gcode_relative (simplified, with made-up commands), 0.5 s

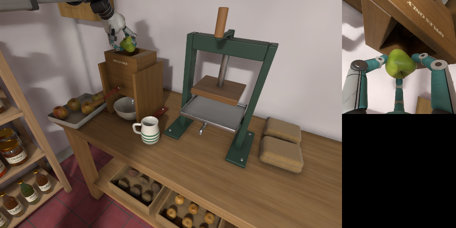R 341 855 369, 37 50 -78, -84 55 -4, 60, tips 0 -35 146, 34 20 146, -34 20 146. Camera 433 8 562, 12 81 -57, 99 -12 3

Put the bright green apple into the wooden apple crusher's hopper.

G91 G1 X4.4 Y5.2 Z-27.9 A-9.1 B8.7 C-4.6 S44.5
M100 (index) -0.7 1.6 0.2
